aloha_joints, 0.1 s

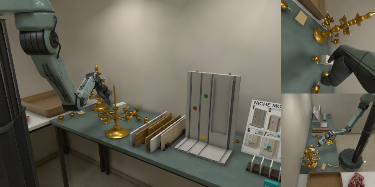R joints -75 29 76 -15 -63 -23, 329 665 948, 49 -3 -87, 2 100 -2, 38, tips 19 17 149, 20 95 150, 8 52 90, -13 48 80. Torso joints 728. Base. Camera 326 -950 1484, 15 95 -29, 99 -16 -3
[-1.303, 0.508, 1.334, -0.266, -1.107, -0.396, 0.33, 0.019, 0.017, 0.149, 0.020, 0.095, 0.150, 0.008, 0.052, 0.090, -0.013, 0.048, 0.080, 0.728, 0.000, 0.000, 0.000]

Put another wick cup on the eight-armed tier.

[-1.290, 0.553, 1.132, -0.207, -0.884, -0.518, 0.33, 0.019, 0.017, 0.149, 0.020, 0.095, 0.150, 0.008, 0.052, 0.090, -0.013, 0.049, 0.079, 0.728, 0.000, 0.000, 0.000]
